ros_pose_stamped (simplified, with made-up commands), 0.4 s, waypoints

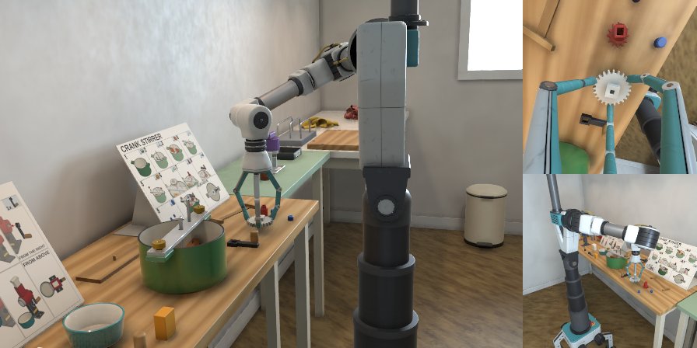R 363 -313 35, 0 0 -100, -96 29 0, 67, tips 0 -35 199, 36 22 199, -36 22 199. Base. Camera -14 1135 542, 24 -94 -24, -97 -23 -4
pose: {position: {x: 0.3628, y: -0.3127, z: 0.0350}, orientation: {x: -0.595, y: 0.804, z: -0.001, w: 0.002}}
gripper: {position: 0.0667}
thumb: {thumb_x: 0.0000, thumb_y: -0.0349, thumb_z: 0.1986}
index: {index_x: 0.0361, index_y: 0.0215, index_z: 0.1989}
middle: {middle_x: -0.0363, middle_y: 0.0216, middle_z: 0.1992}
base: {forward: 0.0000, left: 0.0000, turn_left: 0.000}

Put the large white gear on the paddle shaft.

pose: {position: {x: 0.3965, y: -0.2016, z: 0.1431}, orientation: {x: -0.599, y: 0.801, z: 0.002, w: -0.001}}
gripper: {position: 0.0520}
thumb: {thumb_x: 0.0000, thumb_y: -0.0149, thumb_z: 0.1942}
index: {index_x: 0.0106, index_y: 0.0059, index_z: 0.1931}
middle: {middle_x: -0.0106, middle_y: 0.0056, middle_z: 0.1933}
base: {forward: 0.0000, left: 0.0001, turn_left: 0.000}
